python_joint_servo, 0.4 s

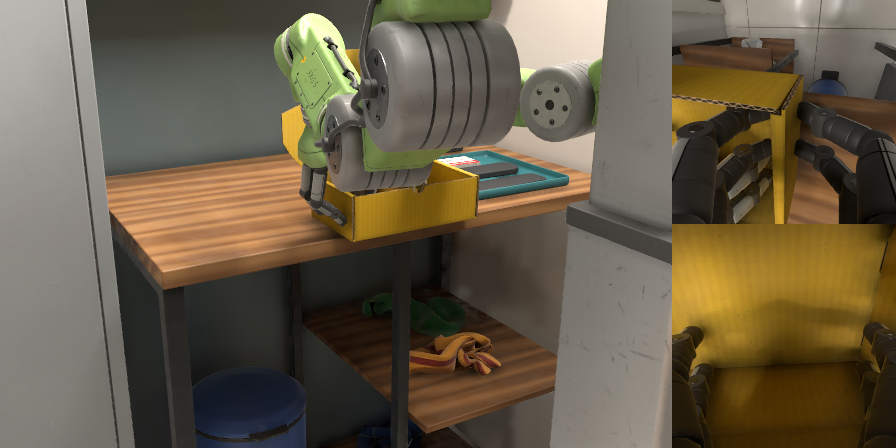R joints -16 2 56 50 49 -129 -29, 551 -48 828, 7 7 -100, -4 100 7, 126, tips 19 -74 146, 18 74 146, -18 74 147, -18 -74 147. L joints -12 -26 77 57 56 -122 -32, 483 51 838, 11 -26 -96, 0 97 -26, 15, tips 19 16 144, 18 -15 144, -18 -14 144, -18 15 144. Torso joints 660. Base. Camera -495 560 1183, 85 -43 -32, -45 -89 -1
right.servo_j([-0.284, 0.043, 0.970, 0.869, 0.857, -2.251, -0.498])
right.gripper.move(0.126)
right.move_thumb(0.019, -0.074, 0.146)
right.move_index(0.018, 0.074, 0.146)
right.move_middle(-0.018, 0.074, 0.147)
right.move_ring(-0.018, -0.074, 0.147)
left.servo_j([-0.216, -0.445, 1.345, 0.994, 0.970, -2.135, -0.551])
left.gripper.move(0.015)
left.move_thumb(0.019, 0.016, 0.144)
left.move_index(0.018, -0.015, 0.144)
left.move_middle(-0.018, -0.014, 0.144)
left.move_ring(-0.018, 0.015, 0.144)
torso.move(0.660)
base.move(0.000, 0.000, 0.000)

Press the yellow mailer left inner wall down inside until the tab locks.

right.servo_j([-0.306, 0.053, 0.962, 0.859, 0.846, -2.238, -0.482])
right.move_thumb(0.019, -0.073, 0.147)
right.move_index(0.018, 0.075, 0.146)
left.servo_j([-0.217, -0.446, 1.344, 0.994, 0.969, -2.135, -0.553])
left.gripper.move(0.000)
left.move_thumb(0.019, -0.004, 0.135)
left.move_index(0.018, 0.012, 0.131)
left.move_middle(-0.018, 0.011, 0.131)
left.move_ring(-0.018, -0.014, 0.129)
